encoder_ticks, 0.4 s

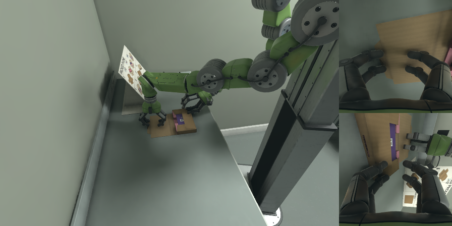R joints -33 -34 2 121 -14 -43 41, 408 -63 57, 80 21 -56, 54 16 83, 32, tips 18 -24 147, 18 24 147, -18 24 146, -18 -23 147. L joints -20 25 37 19 27 -98 56, 572 29 1, -1 6 -100, -100 -9 0, 45, tips 18 30 130, 18 -31 131, -18 -27 129, -18 30 130. Torso joints 816. Base. Camera 346 709 643, 15 -76 -63, -99 -15 -5
1675,1666,2065,3425,1891,1553,2518,32,18,-24,147,18,24,147,-18,24,146,-18,-23,147,1816,2327,2464,2265,2353,928,2686,45,18,30,130,18,-31,131,-18,-27,129,-18,30,130,816,0,0,2048

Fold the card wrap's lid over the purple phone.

1684,1670,2056,3409,1884,1583,2515,34,18,-25,147,18,24,147,-18,24,147,-18,-52,149,1837,2269,2511,2304,2368,962,2683,44,18,30,130,18,-30,132,-18,-29,131,-18,30,130,815,0,0,2048
